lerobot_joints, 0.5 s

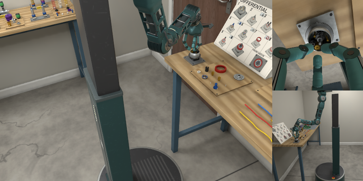R joints -30 11 95 10 -68 165, 441 233 72, 0 0 -100, -71 -70 0, 17, tips 0 -18 152, 14 8 152, -14 8 152. Torso joints 825. Base. Camera -255 -895 830, 23 75 -63, 94 -35 -6
{"j1.pos": -30.4, "j2.pos": 11.1, "j3.pos": 95.1, "j4.pos": 9.9, "j5.pos": -67.5, "j6.pos": 165.4, "grip.pos": 11, "thumb_x.pos": 0.0, "thumb_y.pos": -17.6, "thumb_z.pos": 152.0, "index_x.pos": 14.4, "index_y.pos": 8.3, "index_z.pos": 152.1, "middle_x.pos": -13.9, "middle_y.pos": 8.0, "middle_z.pos": 152.3, "t1.pos": 825.4, "forward.pos": 0.0, "left.pos": 0.0, "turn_left.pos": 0.0}

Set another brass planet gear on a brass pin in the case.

{"j1.pos": -27.9, "j2.pos": 7.6, "j3.pos": 104.2, "j4.pos": 10.1, "j5.pos": -70.2, "j6.pos": 163.2, "grip.pos": 17, "thumb_x.pos": 0.0, "thumb_y.pos": -21.2, "thumb_z.pos": 152.0, "index_x.pos": 18.4, "index_y.pos": 10.8, "index_z.pos": 152.1, "middle_x.pos": -17.5, "middle_y.pos": 10.1, "middle_z.pos": 152.4, "t1.pos": 825.4, "forward.pos": -0.1, "left.pos": 0.0, "turn_left.pos": 0.0}
